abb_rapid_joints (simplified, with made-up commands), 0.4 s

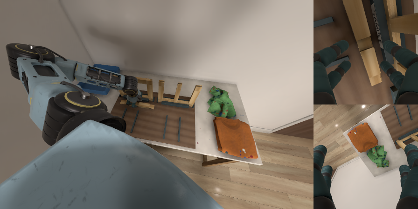R joints 163 17 -137 67 -25 109 122, 412 -157 616, 0 0 -100, 0 100 0, 112, tips 19 -66 131, 19 66 131, -19 66 131, -19 -66 131. L joints 45 96 -81 130 49 -63 -116, 326 425 92, 17 26 -95, 95 22 23, 50, tips 19 33 131, 19 -33 131, -19 -33 131, -19 33 131. Torso joints 772. Base. Head 41 56. Camera 106 48 660, 42 36 -83, 65 -76 0
T_ROB_R: MoveAbsJ [163.1,16.5,-136.6,67.3,-24.9,109.5,121.9], v10, fine, tool0;
T_ROB_R: g_MoveTo 111.7;
T_ROB_R: Set_thumb [18.6,-65.8,131.2];
T_ROB_R: Set_index [18.6,65.7,131.2];
T_ROB_R: Set_middle [-18.6,65.7,131.2];
T_ROB_R: Set_ring [-18.6,-65.7,131.2];
T_ROB_L: MoveAbsJ [44.6,96.1,-80.9,129.5,48.6,-63.4,-116.4], v10, fine, tool0;
T_ROB_L: g_MoveTo 50.0;
T_ROB_L: Set_thumb [18.8,33.3,130.6];
T_ROB_L: Set_index [18.6,-33.0,130.7];
T_ROB_L: Set_middle [-18.6,-32.9,130.6];
T_ROB_L: Set_ring [-18.6,32.9,130.8];
Set_torso [772.4];
Set_base [0.0,0.0,0.0];
Set_head [40.7,56.1];

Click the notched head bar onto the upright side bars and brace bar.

T_ROB_R: MoveAbsJ [163.1,16.5,-136.6,67.2,-24.9,109.5,121.8], v10, fine, tool0;
T_ROB_L: MoveAbsJ [44.0,103.2,-82.5,117.3,75.9,-49.6,-129.3], v150, fine, tool0;
T_ROB_L: g_MoveTo 50.4;
T_ROB_L: Set_thumb [18.8,33.4,130.6];
T_ROB_L: Set_index [18.6,-33.9,130.7];
T_ROB_L: Set_middle [-18.6,-33.8,130.6];
T_ROB_L: Set_ring [-18.6,33.6,131.0];
Set_base [0.0,-0.1,0.0];
Set_head [40.5,56.0];
